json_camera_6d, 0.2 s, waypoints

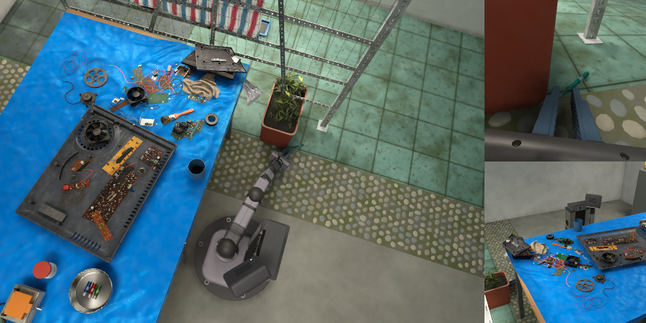R 309 -77 2307, 51 -48 71, 78 60 -16, 19. Camera 2151, 7 -34 -94
{"arm": {"position": [0.309, -0.077, 2.307], "rotation": [0.351, -0.641, -0.682, 0.783, 0.601, -0.161], "gripper": 0.019}}

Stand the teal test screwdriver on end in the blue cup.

{"arm": {"position": [0.309, -0.078, 2.309], "rotation": [0.351, -0.640, -0.684, 0.783, 0.600, -0.160], "gripper": 0.019}}
